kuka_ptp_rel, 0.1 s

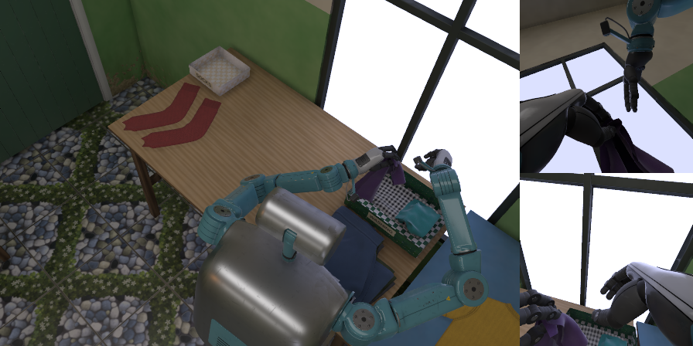R joints 105 40 -62 92 64 -72 75, 655 -145 368, 25 52 -81, 96 -24 14, 31, tips 15 24 125, 21 70 126, 4 70 126. L joints 66 13 -50 106 -11 -42 59, 626 -61 342, 76 -52 -40, -38 14 -91, 0, tips 17 -42 122, 21 -57 125, 4 -56 124. Torso joints 221. Base. Camera -381 -228 1538, 48 33 -82, 60 -80 3

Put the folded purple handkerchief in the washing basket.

R: PTP_REL {A1 -1.40, A2 1.75, A3 1.09, A4 0.64, A5 1.34, A6 2.23, A7 -1.37}
R: GRIP(33.8)
R: SET_index({index_x 0.0, index_y 1.9, index_z 0.0})
R: SET_middle({middle_x 0.0, middle_y 1.9, middle_z 0.0})
L: PTP_REL {A1 2.87, A2 1.83, A3 -1.22, A4 -0.60, A5 5.58, A6 -0.65, A7 0.50}
